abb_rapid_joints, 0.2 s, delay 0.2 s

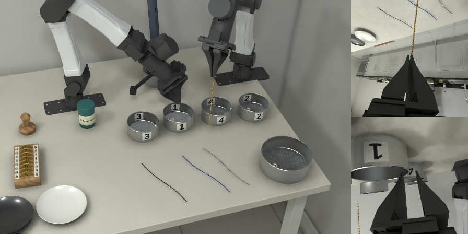R joints 64 -11 138 9 83 -8, 194 11 59, 19 67 -72, -96 26 -1, 22. L joints 38 15 55 76 89 -2, 370 52 278, 44 -37 -82, 65 76 1, 3. Camera 1547 -477 1206, -72 26 -65, 31 95 4
T_ROB_R: MoveAbsJ [64.0,-11.1,137.9,9.5,82.8,-7.9], vmax, fine, tool0;
T_ROB_R: g_MoveTo 22.3;
T_ROB_L: MoveAbsJ [38.5,14.6,54.6,76.1,89.1,-2.3], vmax, fine, tool0;
T_ROB_L: g_MoveTo 2.6;

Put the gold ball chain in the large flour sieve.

T_ROB_R: MoveAbsJ [65.3,-20.3,125.3,40.6,86.3,-4.0], vmax, fine, tool0;
T_ROB_L: MoveAbsJ [23.5,13.8,55.6,74.4,86.6,-5.7], vmax, fine, tool0;
T_ROB_L: g_MoveTo 2.1;
